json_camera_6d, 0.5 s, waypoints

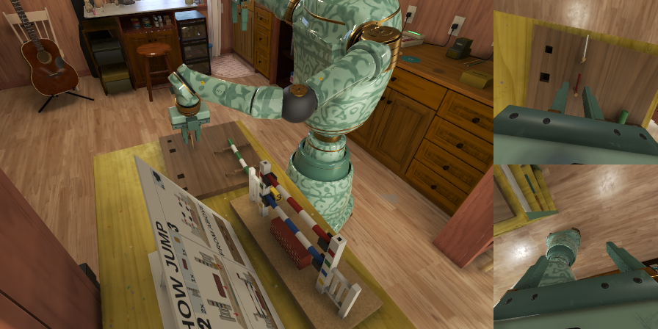R -29 -543 1047, 1 76 65, -32 -62 72, 110. L -176 -84 870, -9 62 78, 93 -24 29, 27. Base. Camera 559, -1 -76 -65
{"right": {"position": [-0.029, -0.543, 1.047], "rotation": [-0.947, 0.214, -0.239, -0.321, -0.618, 0.718], "gripper": 0.110}, "left": {"position": [-0.176, -0.084, 0.870], "rotation": [-0.364, -0.750, 0.552, 0.927, -0.236, 0.292], "gripper": 0.027}, "base": [0.000, 0.000, 0.000]}

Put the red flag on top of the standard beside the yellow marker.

{"right": {"position": [-0.029, -0.543, 1.047], "rotation": [-0.947, 0.214, -0.240, -0.321, -0.621, 0.715], "gripper": 0.110}, "left": {"position": [-0.176, -0.084, 0.869], "rotation": [-0.369, -0.746, 0.555, 0.926, -0.245, 0.287], "gripper": 0.000}, "base": [0.000, 0.000, 0.000]}
